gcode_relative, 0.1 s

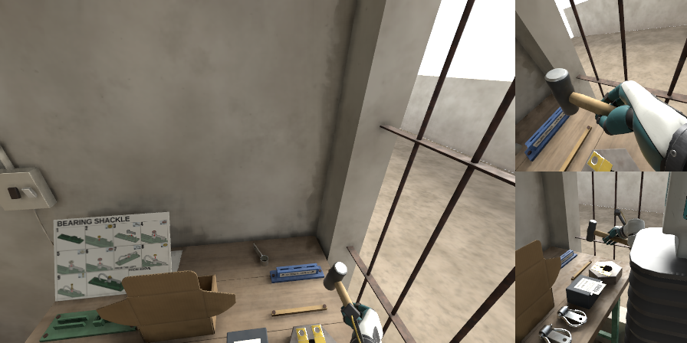R 336 -359 165, 76 5 -64, 7 -100 1, 0, tips 15 47 121, 21 56 125, 4 44 122, -12 48 121, -27 52 109. Base. Camera 77 -30 789, 85 -24 -47, -27 -96 0

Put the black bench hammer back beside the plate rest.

G91 G1 X18.5 Y4.9 Z-17.4 A0.1 B2.0 C1.5 S0.0
